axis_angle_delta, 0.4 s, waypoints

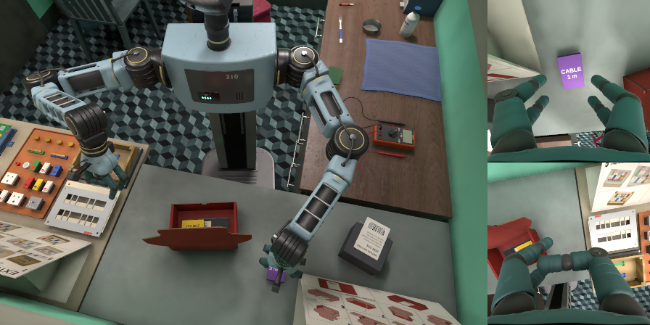R 424 -302 1081, 32 -12 -94, -34 -94 0, 0, tips 18 -30 131, 19 -21 84, -19 30 131, -19 -30 131. L 584 182 902, -1 -1 -100, -32 -95 1, 63, tips 18 40 131, 19 -40 131, -19 -40 131, -19 39 131. Base. Camera 748 104 1834, -47 -4 -88, -3 100 -3

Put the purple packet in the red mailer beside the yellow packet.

right position: -0.1 0.0 0.0; index: 0.0 0.0 0.0; middle: 0.0 0.0 0.0; ring: 0.0 0.0 0.0
left position: -0.1 -1.0 -1.2; rotation: 0.03 -0.06 1.00 10.0; gripper: 6.4; thumb: 0.0 0.0 0.0; index: 0.0 0.0 0.0; middle: 0.0 0.0 0.0; ring: 0.0 0.0 0.0
base: 0.0 0.0 0.0
